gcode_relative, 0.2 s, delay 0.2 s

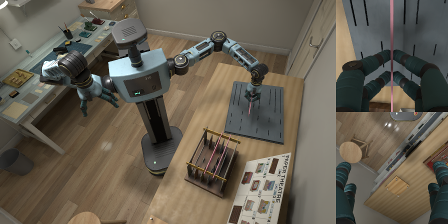R 367 -184 570, 0 0 -100, 0 100 0, 112, tips 19 -66 131, 19 66 131, -19 66 131, -19 -66 131. L 258 628 168, 0 1 -100, 57 82 1, 0, tips 19 6 131, 19 -7 131, -19 -6 131, -19 7 130. Base. Camera 949 36 1162, -61 5 -79, 25 96 -13

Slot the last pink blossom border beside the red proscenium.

T2 G91 G1 X22.1 Y-34.5 Z22.9 A0.1 B0.0 C-0.8 S0.0
